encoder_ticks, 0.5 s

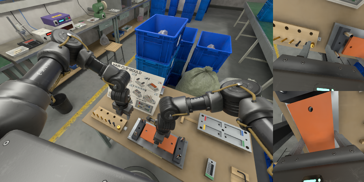R joints 79 2 -117 104 -66 -17 113, 375 -40 79, 0 0 -100, 98 -19 0, 96. L joints 93 24 -125 117 -58 -12 -12, 421 191 140, 0 0 -100, -19 -98 0, 50. Torso joints 862. Base. Camera 125 22 754, 63 19 -76, 29 -96 0
2946,2066,718,3236,1294,1852,3331,96,3108,2318,631,3380,1383,1912,1910,50,862,0,0,2048

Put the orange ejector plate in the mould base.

2930,2065,711,3217,1304,1842,3314,86,3108,2318,630,3381,1383,1911,1911,50,862,0,0,2048
